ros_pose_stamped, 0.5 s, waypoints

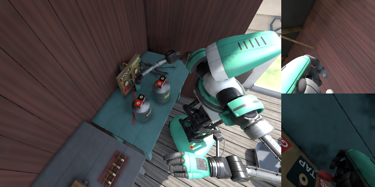R 540 -467 824, 75 -42 -52, -44 28 -85, 25, tips 16 19 107, 17 75 108, 6 43 74, -10 40 66, -21 39 60. L 497 336 1339, 78 -27 -57, -53 19 -82, 14, tips 17 -27 106, 17 -68 107, 7 -44 74, -10 -40 66, -22 -39 59. Base. Camera 552 411 1898, -6 -58 -81, -96 26 -11
right_pose: {position: {x: 0.5399, y: -0.4669, z: 0.8237}, orientation: {x: -0.429, y: 0.758, z: -0.420, w: 0.254}}
right_gripper: {position: 0.0248}
right_thumb: {thumb_x: 0.0164, thumb_y: 0.0192, thumb_z: 0.1066}
right_index: {index_x: 0.0166, index_y: 0.0748, index_z: 0.1079}
right_middle: {middle_x: 0.0058, middle_y: 0.0433, middle_z: 0.0745}
right_ring: {ring_x: -0.0103, ring_y: 0.0400, ring_z: 0.0661}
right_little: {little_x: -0.0215, little_y: 0.0390, little_z: 0.0597}
left_pose: {position: {x: 0.4972, y: 0.3356, z: 1.3394}, orientation: {x: -0.511, y: 0.723, z: -0.378, w: 0.272}}
left_gripper: {position: 0.0141}
left_thumb: {thumb_x: 0.0170, thumb_y: -0.0267, thumb_z: 0.1060}
left_index: {index_x: 0.0172, index_y: -0.0678, index_z: 0.1073}
left_middle: {middle_x: 0.0065, middle_y: -0.0437, middle_z: 0.0738}
left_ring: {ring_x: -0.0102, ring_y: -0.0405, ring_z: 0.0660}
left_little: {little_x: -0.0217, little_y: -0.0390, little_z: 0.0595}
base: {forward: 0.0000, left: 0.0000, turn_left: 0.000}

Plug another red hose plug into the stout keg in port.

right_pose: {position: {x: 0.5425, y: -0.4677, z: 0.8214}, orientation: {x: -0.436, y: 0.754, z: -0.402, w: 0.283}}
right_gripper: {position: 0.0175}
right_thumb: {thumb_x: 0.0164, thumb_y: 0.0232, thumb_z: 0.1066}
right_index: {index_x: 0.0176, index_y: 0.0673, index_z: 0.1079}
right_middle: {middle_x: 0.0058, middle_y: 0.0433, middle_z: 0.0746}
right_ring: {ring_x: -0.0104, ring_y: 0.0400, ring_z: 0.0662}
right_little: {little_x: -0.0211, little_y: 0.0390, little_z: 0.0590}
left_pose: {position: {x: 0.4973, y: 0.3356, z: 1.3393}, orientation: {x: -0.511, y: 0.723, z: -0.378, w: 0.272}}
left_gripper: {position: 0.0140}
left_thumb: {thumb_x: 0.0170, thumb_y: -0.0261, thumb_z: 0.1060}
left_index: {index_x: 0.0168, index_y: -0.0678, index_z: 0.1072}
left_middle: {middle_x: 0.0065, middle_y: -0.0439, middle_z: 0.0737}
left_ring: {ring_x: -0.0103, ring_y: -0.0407, ring_z: 0.0660}
left_little: {little_x: -0.0209, little_y: -0.0390, little_z: 0.0588}
